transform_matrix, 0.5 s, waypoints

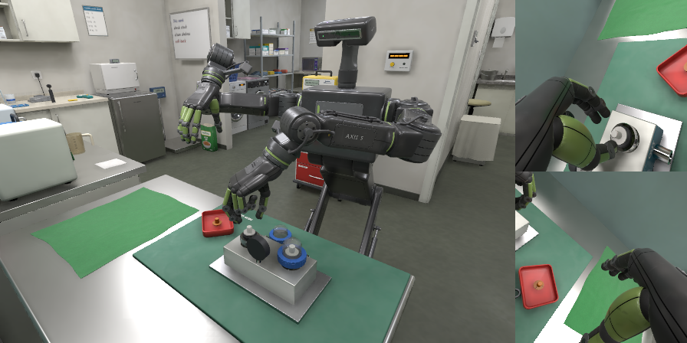R 493 -256 1079, 0 0 -100, 100 0 0, 96, tips 15 -12 123, 21 106 124, 4 106 125, -13 107 122, -28 104 102. L 634 -27 961, 0 0 -100, -65 76 0, 30, tips 15 -24 124, 24 -69 125, 7 -69 125, -10 -40 66, -21 -39 59. Camera 1070 269 1289, -78 -48 -39, -52 85 -2
right matrix: 0.000 1.000 -0.002 0.493 1.000 0.000 0.001 -0.256 0.001 -0.002 -1.000 1.079; gripper: 0.096; thumb: 0.015 -0.012 0.123; index: 0.021 0.106 0.124; middle: 0.004 0.106 0.125; ring: -0.013 0.107 0.122; little: -0.028 0.104 0.102
left matrix: -0.756 -0.655 -0.003 0.634 -0.655 0.756 0.003 -0.027 0.000 0.005 -1.000 0.961; gripper: 0.030; thumb: 0.015 -0.024 0.124; index: 0.024 -0.069 0.125; middle: 0.007 -0.069 0.125; ring: -0.010 -0.040 0.066; little: -0.021 -0.039 0.059

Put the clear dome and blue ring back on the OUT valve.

right matrix: 0.000 1.000 -0.001 0.493 1.000 0.000 0.000 -0.256 0.000 -0.001 -1.000 1.079
left matrix: -0.756 -0.655 -0.001 0.620 -0.655 0.756 0.000 -0.024 0.001 0.001 -1.000 0.969; gripper: 0.033; thumb: 0.015 -0.021 0.124; index: 0.024 -0.073 0.125; middle: 0.007 -0.072 0.125; ring: -0.010 -0.041 0.065
